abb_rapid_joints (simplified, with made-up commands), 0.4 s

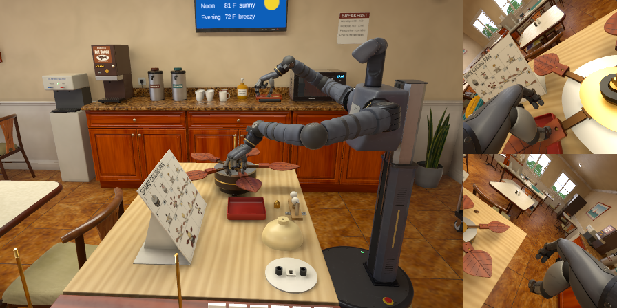R joints 117 77 -87 111 80 -76 35, 520 -370 1179, 17 0 -98, 98 0 17, 44, tips 15 17 124, 24 76 126, 6 77 126, -10 41 66, -22 39 60. L joints 83 30 -92 87 47 -76 82, 652 146 903, 0 0 -100, -95 -32 0, 45, tips 15 -17 124, 23 -76 125, 6 -77 125, -10 -40 66, -22 -39 59. Torso joints 672. Base. Camera 576 1483 1437, 7 -95 -32, -100 -7 -1
T_ROB_R: MoveAbsJ [117.2,77.2,-86.9,111.0,80.0,-76.4,35.1], v10, fine, tool0;
T_ROB_R: g_MoveTo 44.2;
T_ROB_R: Set_thumb [15.5,17.3,124.5];
T_ROB_R: Set_index [24.0,76.3,125.5];
T_ROB_R: Set_middle [6.2,76.8,125.6];
T_ROB_R: Set_ring [-10.2,40.6,66.0];
T_ROB_R: Set_little [-21.7,38.7,59.9];
T_ROB_L: MoveAbsJ [82.8,30.1,-92.2,86.6,47.2,-76.3,81.8], v10, fine, tool0;
T_ROB_L: g_MoveTo 44.7;
T_ROB_L: Set_thumb [15.0,-16.6,124.5];
T_ROB_L: Set_index [23.3,-75.9,125.3];
T_ROB_L: Set_middle [6.4,-76.6,125.0];
T_ROB_L: Set_ring [-9.8,-40.0,66.3];
T_ROB_L: Set_little [-21.5,-39.4,59.3];
Set_torso [671.8];
Set_base [0.0,0.0,0.0];

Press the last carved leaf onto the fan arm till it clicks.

T_ROB_R: MoveAbsJ [116.8,76.8,-87.2,110.7,79.7,-75.9,35.2], v10, fine, tool0;
T_ROB_R: Set_thumb [16.2,17.1,124.7];
T_ROB_R: Set_index [24.0,75.6,125.8];
T_ROB_R: Set_middle [6.2,76.1,126.0];
T_ROB_R: Set_ring [-10.2,40.7,65.4];
T_ROB_R: Set_little [-21.5,38.7,59.9];
T_ROB_L: MoveAbsJ [80.7,29.6,-92.4,85.0,45.7,-74.8,82.0], v30, fine, tool0;
T_ROB_L: g_MoveTo 43.9;
T_ROB_L: Set_thumb [15.0,-16.7,124.5];
T_ROB_L: Set_index [23.3,-75.8,125.2];
T_ROB_L: Set_middle [6.4,-76.7,124.9];
T_ROB_L: Set_ring [-9.9,-39.9,66.2];
T_ROB_L: Set_little [-21.3,-39.5,59.3];
Set_torso [672.7];
Set_base [0.1,0.0,0.0];
